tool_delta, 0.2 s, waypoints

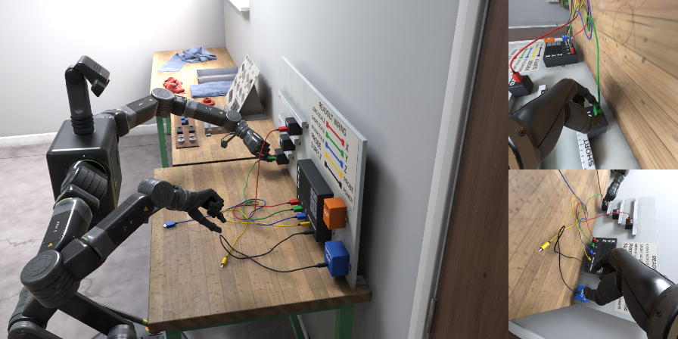R -116 716 1111, 70 71 -12, 17 0 98, 19, tips 15 23 124, 15 71 125, 7 43 74, -10 40 66, -22 39 59. L 40 843 1809, 79 61 9, -10 -2 99, 8, tips 17 -30 124, 20 -60 125, 7 -45 62, -10 -43 56, -22 -42 51. Base. Camera 908, -1 44 90, 100 3 0

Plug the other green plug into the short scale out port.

R500500500500500500501t500500500i500500500m500500500r500501499l500500499 L500500502499491499492t497483495i499517493m500500500r499500500l501501501 B500500500
